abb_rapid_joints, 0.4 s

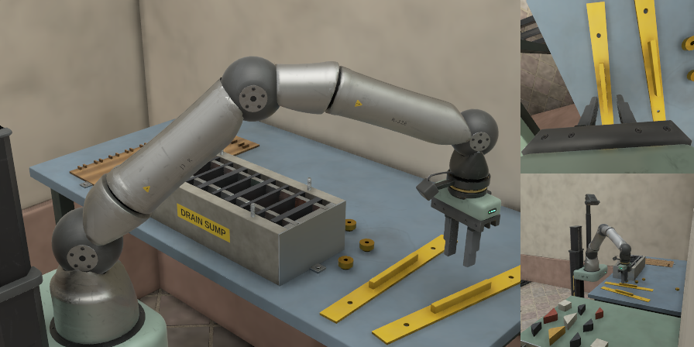R joints 42 42 0 68 0 71 -31, 510 -423 92, 0 0 -100, 19 98 0, 34. Torso joints 396. Base. Camera -528 -1011 777, 63 65 -42, 72 -70 -2
MoveAbsJ [41.8,41.7,-0.4,67.8,0.3,70.8,-31.1], vmax, fine, tool0;
g_MoveTo 33.6;
Set_torso [396.3];
Set_base [0.0,0.0,0.0];

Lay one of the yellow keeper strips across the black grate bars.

MoveAbsJ [42.3,45.3,-0.6,67.6,0.5,67.3,-31.3], vmax, fine, tool0;
Set_base [0.0,0.2,0.0];
